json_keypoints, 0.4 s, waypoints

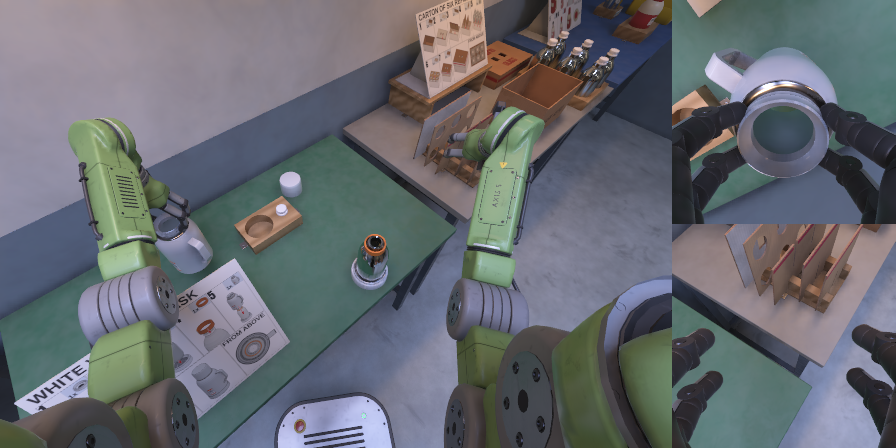R 639 -436 327, 63 -27 -73, -39 -92 0, 100, tips 19 -58 146, 18 58 147, -18 58 146, -18 -58 146. L 579 342 245, 0 1 -100, 0 100 1, 51, tips 19 33 146, 18 -34 146, -18 -34 146, -18 32 146. Base. Camera 105 -11 850, 57 -8 -82, -14 -99 0
{"right": {"points": [563.4, -404.0, 415.4, 661.8, -380.7, 327.3, 615.3, -491.0, 327.5], "thumb": [18.6, -57.9, 146.2], "index": [18.4, 57.7, 146.7], "middle": [-18.4, 58.0, 146.5], "ring": [-18.4, -58.1, 146.3]}, "left": {"points": [579.1, 341.5, 365.0, 579.3, 377.9, 245.3, 579.5, 306.9, 244.7], "thumb": [19.3, 32.8, 145.9], "index": [18.4, -34.2, 146.0], "middle": [-18.4, -33.9, 146.0], "ring": [-18.4, 32.4, 145.8]}, "base": [0.0, 0.0, 0.000]}

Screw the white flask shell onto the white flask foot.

{"right": {"points": [564.0, -410.0, 416.9, 662.4, -388.1, 328.6, 614.6, -497.7, 329.0], "thumb": [18.7, -57.9, 146.2], "index": [18.4, 57.4, 146.2], "middle": [-18.4, 58.5, 146.1], "ring": [-18.4, -57.8, 146.4]}, "left": {"points": [584.0, 200.8, 415.4, 574.3, 226.8, 295.4, 593.7, 174.3, 295.5], "thumb": [18.5, 2.7, 135.4], "index": [18.4, 8.7, 128.5], "middle": [-18.4, 8.2, 129.0], "ring": [-18.4, -7.5, 128.9]}}
